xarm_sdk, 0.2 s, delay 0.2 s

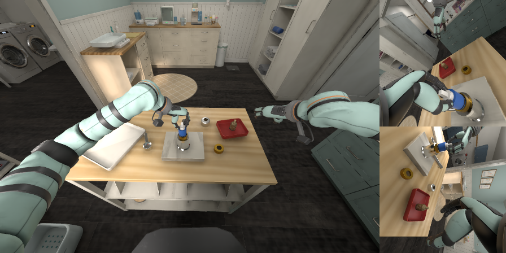R 518 -316 1002, 47 -33 -82, 57 82 0, 57, tips 12 4 105, 18 74 105, 3 74 106. L 514 25 969, 0 -5 -100, -48 88 -4, 16, tips 13 -25 104, 17 -55 105, 4 -52 105. Camera 153 -2 1353, 68 -1 -73, -1 -100 0
right.set_servo_cartesian([517.6, -315.8, 1002.2, -179.9, 35.0, 145.5])
right.set_gripper_position(602)
right.move_thumb(12.5, 4.4, 104.7)
right.move_index(18.0, 74.3, 105.4)
right.move_middle(3.5, 74.1, 105.6)
left.set_servo_cartesian([513.6, 25.1, 969.2, -177.6, -1.1, -151.6])
left.set_gripper_position(173)
left.move_thumb(13.0, -24.6, 104.0)
left.move_index(17.5, -55.3, 105.3)
left.move_middle(3.6, -51.9, 104.7)

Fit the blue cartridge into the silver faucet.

right.set_servo_cartesian([517.7, -315.9, 1002.0, -179.8, 35.0, 145.6])
right.set_gripper_position(609)
right.move_thumb(12.5, 3.9, 104.6)
right.move_index(17.9, 73.7, 105.4)
right.move_middle(3.6, 73.4, 105.6)
left.set_servo_cartesian([514.0, 25.0, 958.1, -177.7, -1.0, -151.5])
left.set_gripper_position(19)
left.move_thumb(14.5, -39.4, 99.1)
left.move_index(17.0, -43.8, 101.8)
left.move_middle(4.1, -48.7, 103.3)
